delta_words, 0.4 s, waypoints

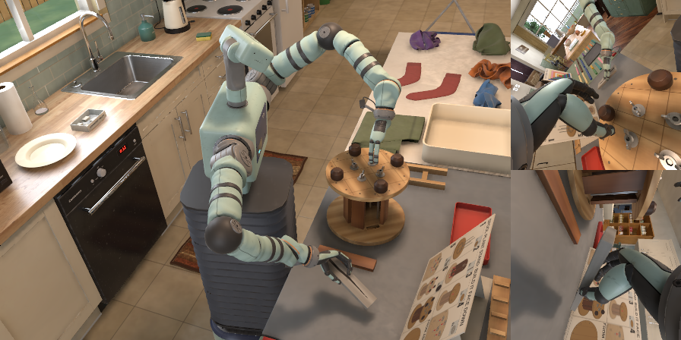R 144 1135 939, 53 73 -43, 73 -15 66, 31, tips 15 17 104, 20 69 105, 4 52 102. L 285 907 1228, 0 100 0, 36 0 93, 56, tips 13 -5 104, 18 -74 105, 3 -74 105. Base. Camera 1234, -7 60 80, 99 11 0

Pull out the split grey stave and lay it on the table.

R left 8 down 45 away 4 tipnear 3 ccw 4 close 15t504532488i498468491m500500500 L open 1t500501500i500500500m500500500 B500500500
